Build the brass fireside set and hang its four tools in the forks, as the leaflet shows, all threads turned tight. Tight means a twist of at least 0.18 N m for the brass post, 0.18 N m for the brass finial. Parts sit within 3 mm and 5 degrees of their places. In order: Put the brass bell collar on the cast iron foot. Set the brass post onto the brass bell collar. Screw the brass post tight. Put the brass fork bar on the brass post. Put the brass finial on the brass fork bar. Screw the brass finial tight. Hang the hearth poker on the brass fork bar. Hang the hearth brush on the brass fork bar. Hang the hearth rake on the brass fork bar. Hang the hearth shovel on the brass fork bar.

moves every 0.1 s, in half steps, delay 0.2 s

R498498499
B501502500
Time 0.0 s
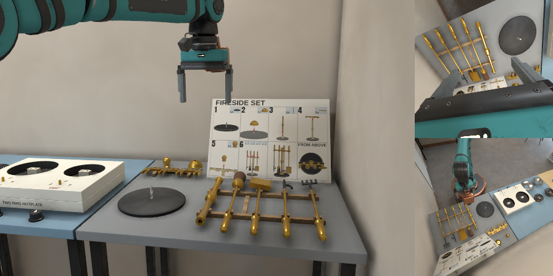C514 R499537478500600500405500530110

B502509500
B505518500
R494496499 B507528500
B509536500
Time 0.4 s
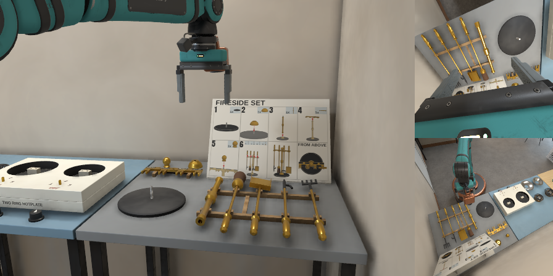C514 R496537480500600500405500530110

B511544500
B513551500
B515556500
B516561501
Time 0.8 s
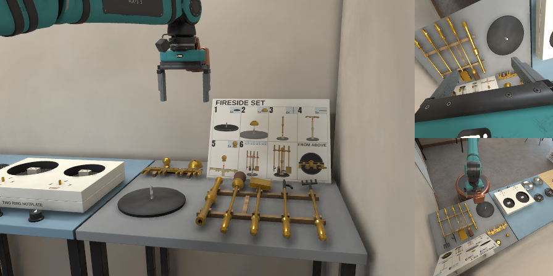C514 R480537490500600500405500530110

B517565501
B517568500
B517569500
B517568501
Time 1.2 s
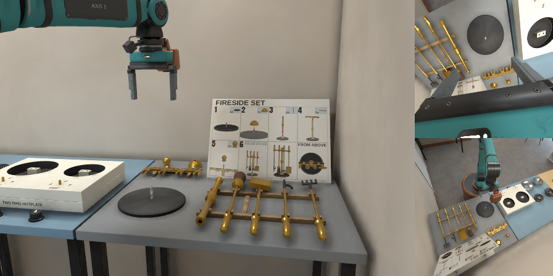C514 R456537505500600500405500530110

B517567501
B517564500
B516561500
B515555500
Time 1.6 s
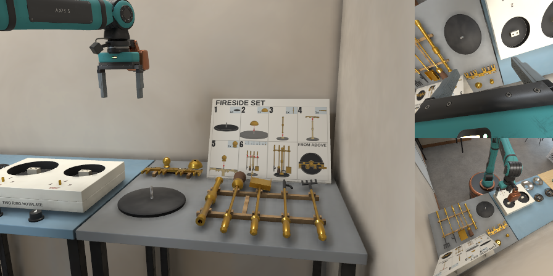C514 R430537520500600500404500530110

B513549500
B511542500
B509535500
B506526500
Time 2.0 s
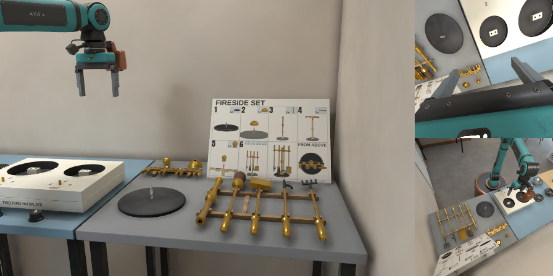C514 R411537532500600500404500530110

B504517501
B502508501
hold
hold
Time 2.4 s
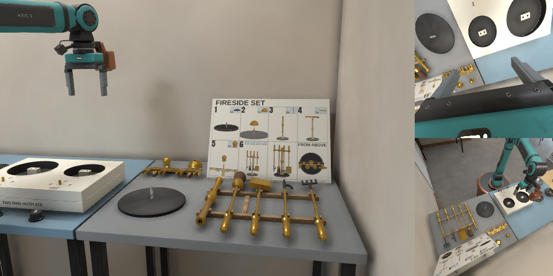C514 R404537537500600500404500529110

hold
hold
R504502502500508500493
R512508507499518502486
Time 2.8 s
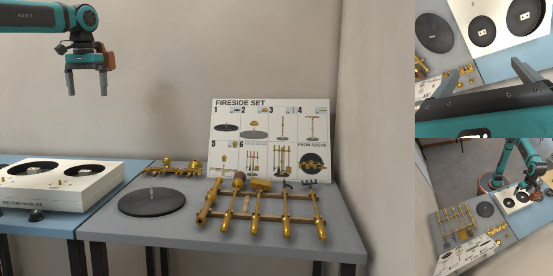C514 R404537537500600500404500529110

R527518513498536504500
R539528519497550505493
R555538528496570507500
R568546535493584508497
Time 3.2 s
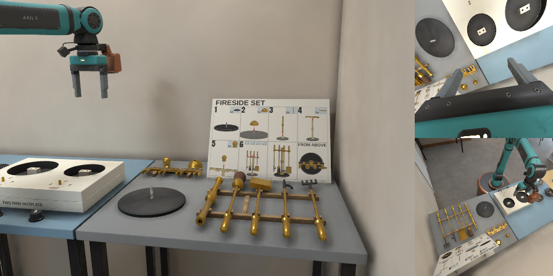C514 R408540539498600499411499546089

R576554540492596510500
R579556543494600511500
R580556542494602511500
R581556544497602510500
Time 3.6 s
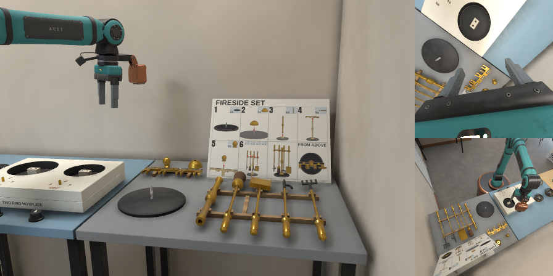C514 R421549546491600498449497586086

R580558546499602511500
R580558549501604510500
R581556547503604511500
R583556548503604511500
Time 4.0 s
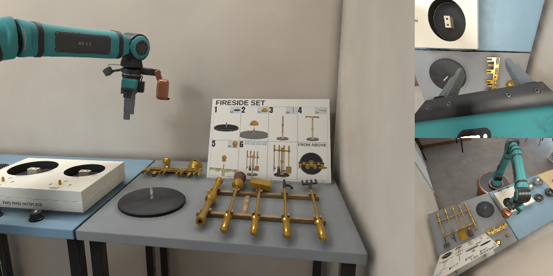C514 R436560554485599505510497599086

R585556549506602510500
R586558552507602508500
R587556550510604508500
R588556548510604508500
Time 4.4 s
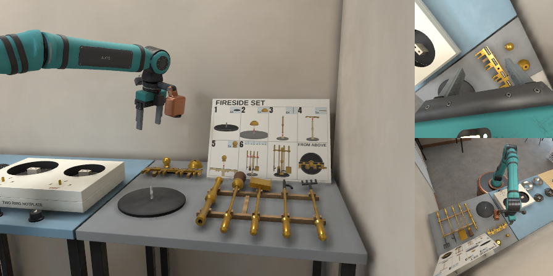C514 R451570563485597517567497574086

R589556547511604506500
R590556547511602504500
R590554545512600502500
R586550543513596501500
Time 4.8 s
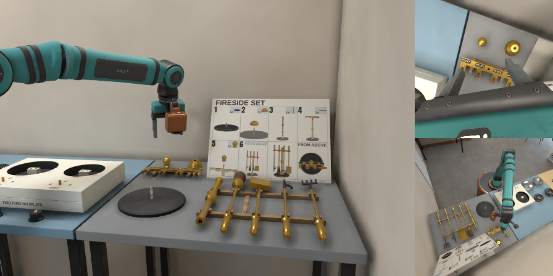C514 R467581572496596529598498519086

R574544536512586500500
R561536529510572499500
R543524521507552499500
R531516515504536500500
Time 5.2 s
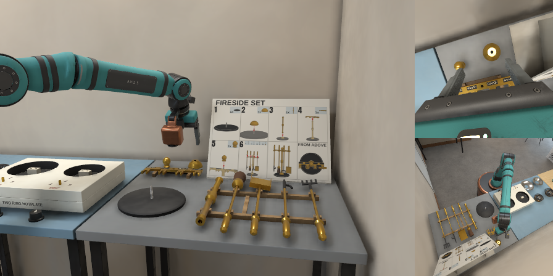C514 R482590579513593533594499465086

R515506506
hold
hold
R498496499
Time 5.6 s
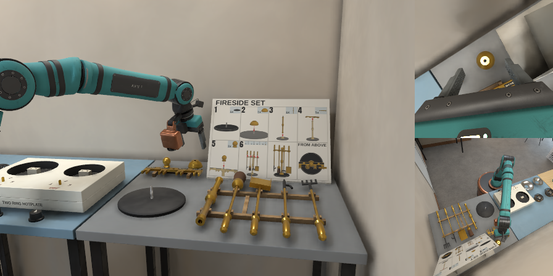C514 R486592580518593533587500451086

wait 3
R496494498
hold
R495494497
R496494498
hold
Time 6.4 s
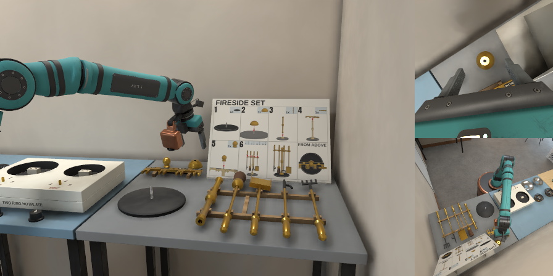C514 R486592580518593533587500451086

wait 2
R497504501
R499514502
R502528505500502500500
R504542509500502500492
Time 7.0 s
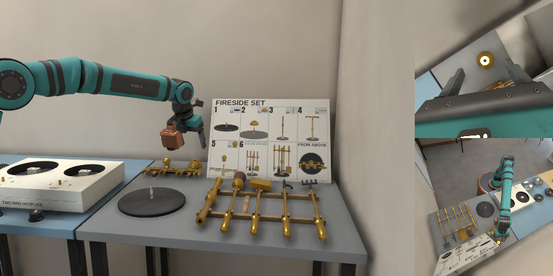C514 R486592581518593533587500451086

R505552512
R505556512501500498493
R504554509
R504548509
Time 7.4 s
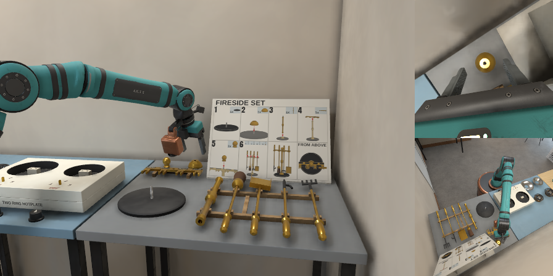C514 R487601582518593532587500450072

R504542509
R502534508
R500522504
R499512502
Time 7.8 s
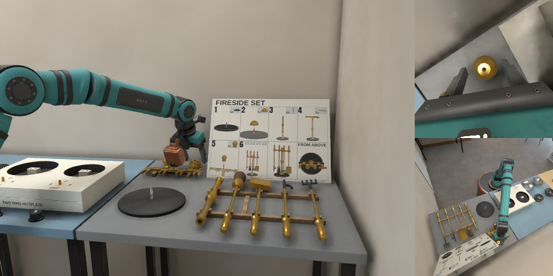C514 R488610584519593533587500451073

R500504500
hold
R498498499
R498498499500500500460
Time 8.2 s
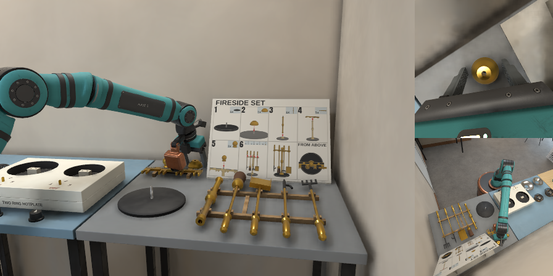C514 R488612585519593533587500451072

R498498499500500500460
R498498499500500500460
R497498501500500500460
R497496501500500500490
R497492501500500500490
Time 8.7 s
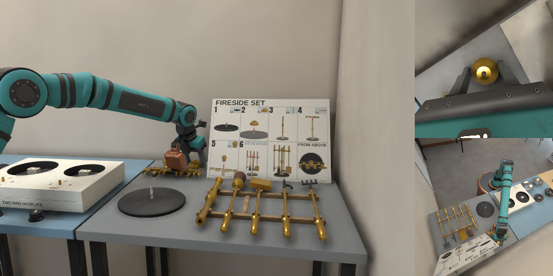C514 R488612585519593533587500451058

R498484499500500500490
R498470499
R498458499
R496452498
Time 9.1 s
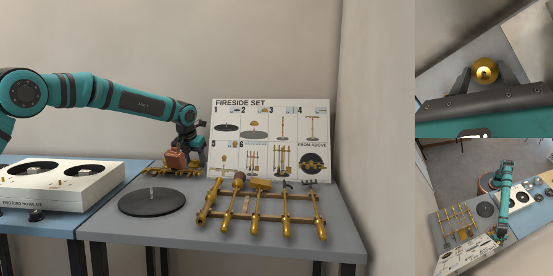C514 R488611585518593533587500451058

R498450499
R498456499
R498468499
R498482499
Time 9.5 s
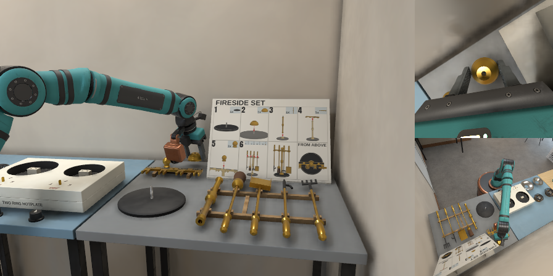C514 R488603585518593532587500450058

hold
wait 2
R497490494
R493484487
R488478473
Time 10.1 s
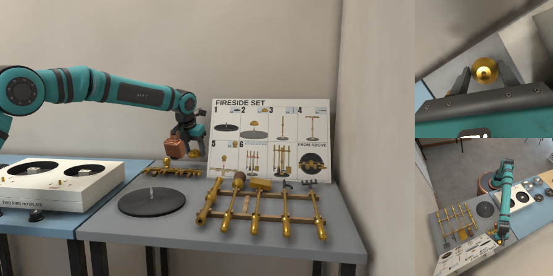C514 R488601585518593532587500451058

R481476455
R474474431
R467472411
R461476392
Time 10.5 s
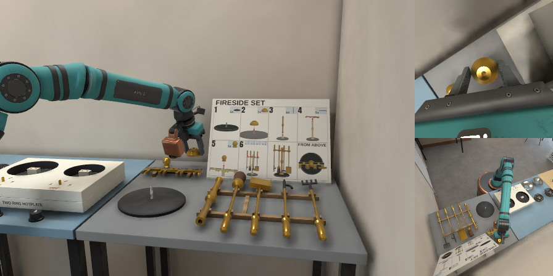C514 R486599580519593533587500451058

R456480380
R454484372
R454484367
R453484369
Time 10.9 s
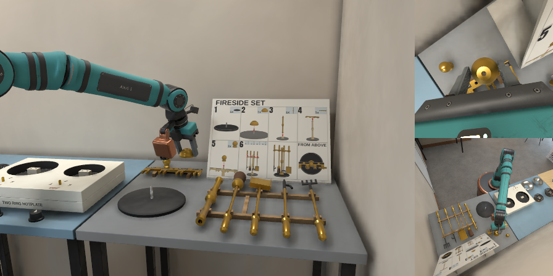C514 R480595561519592533587500451058

R454484367
R453484369
R455484370
R454482372
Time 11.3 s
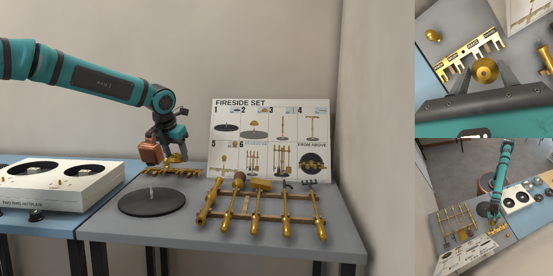C514 R472593538519593533587500451058

R455484375499500502500
R457488383
R462496395
R470506413
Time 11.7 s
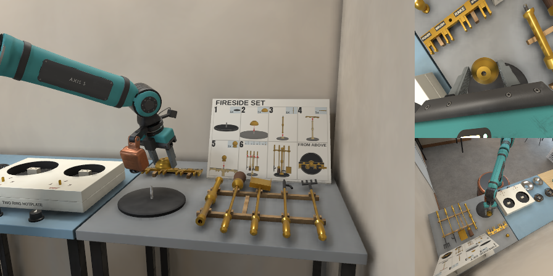C514 R464591515518593533587500451058

R477514435
R485522457500500500500
R488522475
R493520487
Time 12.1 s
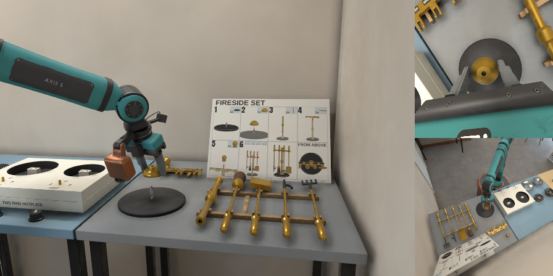C514 R459592501518593533587501451058

R497514494
hold
hold
hold
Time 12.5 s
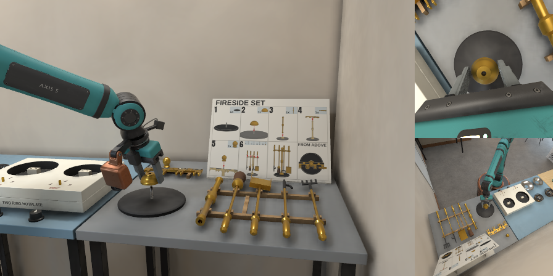C514 R458596499518593533587501451058

hold
R498498499
R500500500
R500502500
R502504501
R500506500
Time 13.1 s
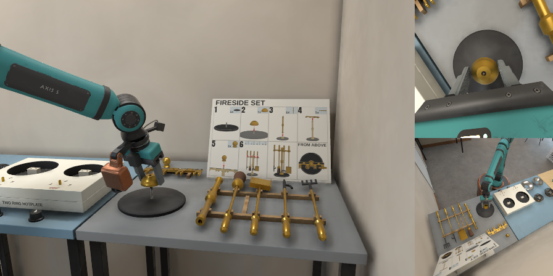C514 R458597499518593533587501451058

R500508500
R498508499
R498508499
R498508499
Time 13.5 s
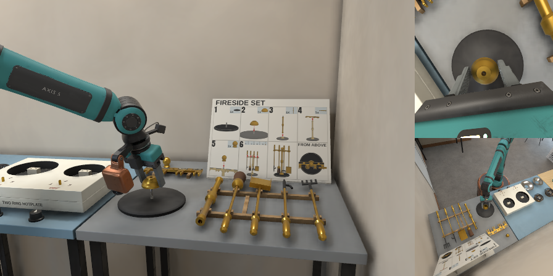C514 R459599499518593533587501451058

R498510499
R498510499
R498510499
R498510499
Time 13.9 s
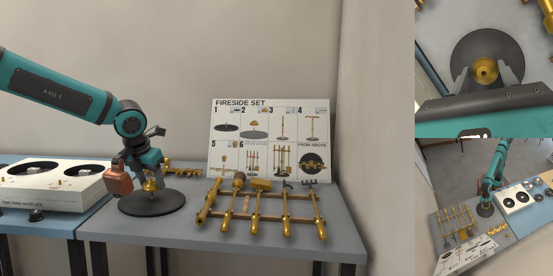C514 R459601499518593533587501451058

R498510499
R498510499
R498508499
R498508499
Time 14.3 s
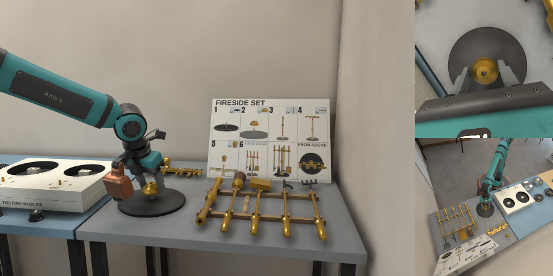C514 R459604499518593533587501451058

R498508499
R498510499
R498510499
R498510499
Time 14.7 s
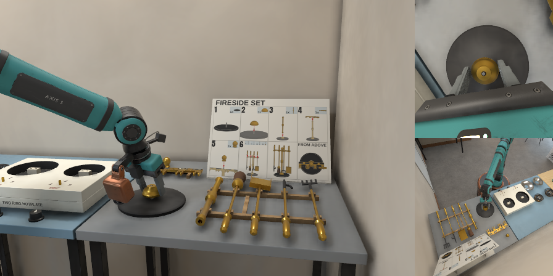C514 R459606499518593533587501451058

R498510499
R498510499
R498510499
R498508499
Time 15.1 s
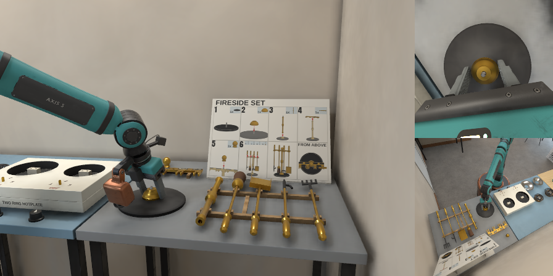C514 R459608499518593533587501451058

R498504499
R498496499
hold
hold
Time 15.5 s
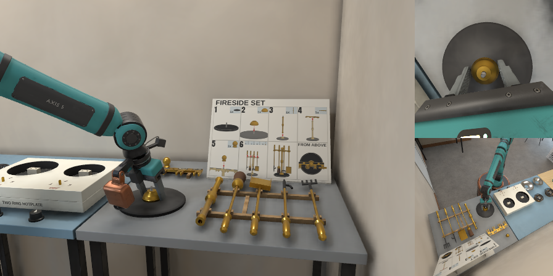C514 R459609499518593533587500451058

hold
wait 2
R498498499500500500518
hold
hold
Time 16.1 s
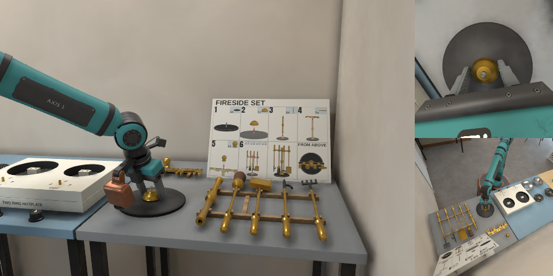C514 R459609499518593533587501451060

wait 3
R498490499
R497484496
R497470494
R498458492499500497487
